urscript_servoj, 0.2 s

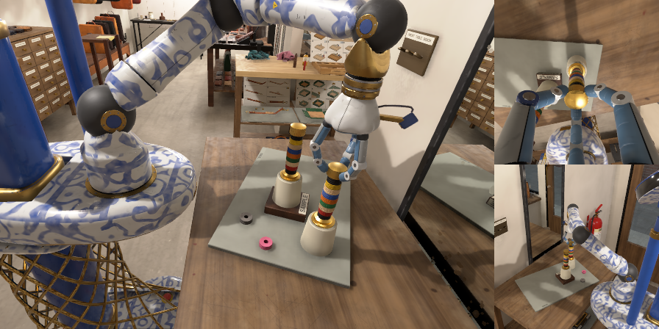R joints -33 52 -83 88 52 87 85, 531 -114 1091, 0 1 -100, -72 -69 -1, 30, tips 0 -23 146, 19 11 146, -21 11 146. Torso joints 579. Base. Camera 323 -561 1382, 6 84 -54, 100 -3 6
servoj([-0.5817, 0.9144, -1.4571, 1.5327, 0.9136, 1.5108, 1.4846])
rq_move(201)
set_thumb([0.000, -0.023, 0.146])
set_index([0.019, 0.011, 0.146])
set_middle([-0.021, 0.011, 0.146])
set_torso([0.579])
set_base([0.000, 0.000, 0.0000])

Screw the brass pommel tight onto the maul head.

servoj([-0.5841, 0.9834, -1.5349, 1.5323, 0.9915, 1.5703, 1.9536])
rq_move(228)
set_thumb([0.000, -0.011, 0.142])
set_index([0.003, 0.004, 0.139])
set_middle([-0.005, 0.003, 0.139])
set_torso([0.578])
